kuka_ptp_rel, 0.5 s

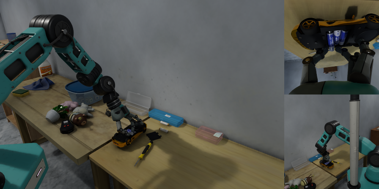R joints -60 58 94 31 23 -5, 411 375 811, 42 -22 -88, 61 79 10, 17, tips 0 -16 121, 19 66 121, 0 15 122, -19 66 121. Camera 452 -389 1318, 2 92 -40, 100 -4 -4

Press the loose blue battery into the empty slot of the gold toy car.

PTP_REL {A1 2.16, A2 -2.48, A3 0.59, A4 -4.05, A5 1.64, A6 10.52}
GRIP(16.8)
SET_thumb({thumb_x 0.0, thumb_y 2.0, thumb_z 1.1})
SET_index({index_x 0.0, index_y 19.5, index_z -11.8})
SET_middle({middle_x 0.0, middle_y -3.7, middle_z 1.2})
SET_ring({ring_x 0.0, ring_y 19.4, ring_z -11.7})
